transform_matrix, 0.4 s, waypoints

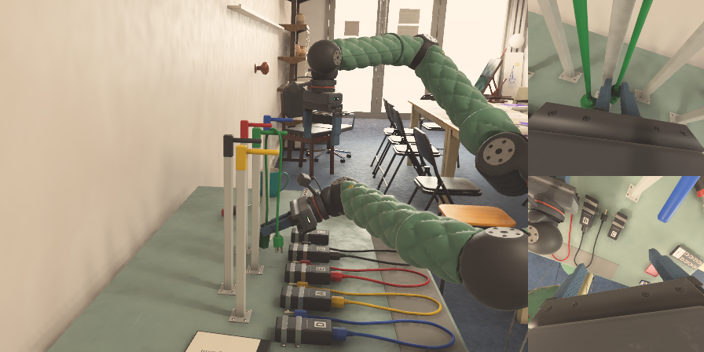R 413 -582 298, 0 0 -100, 0 -100 0, 110. L 630 -502 101, 77 -48 -42, -53 -85 1, 17. Camera 1237 465 525, -51 -82 -25, -85 52 2
right matrix: 1.000 -0.001 -0.002 0.413 -0.001 -1.000 0.002 -0.582 -0.002 -0.002 -1.000 0.298; gripper: 0.110
left matrix: 0.363 -0.531 0.766 0.630 -0.220 -0.847 -0.484 -0.502 0.906 0.007 -0.424 0.101; gripper: 0.017

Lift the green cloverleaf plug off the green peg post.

right matrix: 1.000 -0.027 0.002 0.405 -0.027 -1.000 -0.003 -0.577 0.003 0.003 -1.000 0.302; gripper: 0.095
left matrix: 0.325 -0.530 0.783 0.611 -0.274 -0.846 -0.459 -0.487 0.905 -0.065 -0.420 0.112; gripper: 0.000
